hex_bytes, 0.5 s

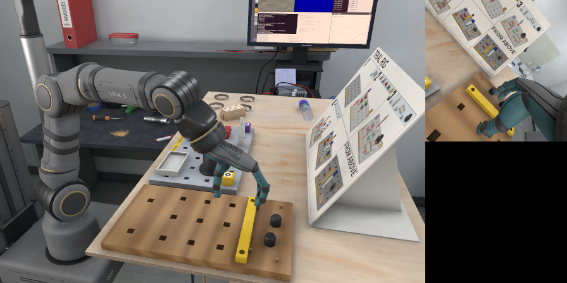R 44 368 518, -1 100 0, 97 1 -23, 62, tips 13 1 105, 18 76 105, 3 76 105. Base. Camera 438, 0 44 90, 100 1 0

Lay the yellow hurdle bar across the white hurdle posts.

7688A18DF7F280F7FD399800800800800800800800800800800800800
